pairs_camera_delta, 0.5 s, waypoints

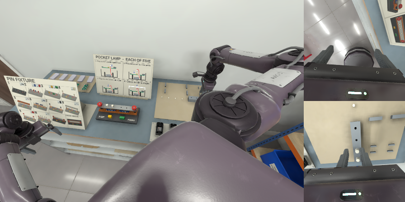R 335 -51 780, -1 62 78, 12 -78 62, 30. L -517 202 570, 0 62 79, 65 -60 47, 110. Base. Head -49 52. Camera 680, 0 -62 -79

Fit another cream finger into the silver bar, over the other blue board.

R: position x=+24 y=+11 z=+20 rotation rx=+0.2 ry=+0.2 rz=-0.1 | L: position x=+0 y=+0 z=+0 rotation rx=+0.1 ry=+0.0 rz=+0.0 | base forward=+0 left=+0 turn_left=+0.0
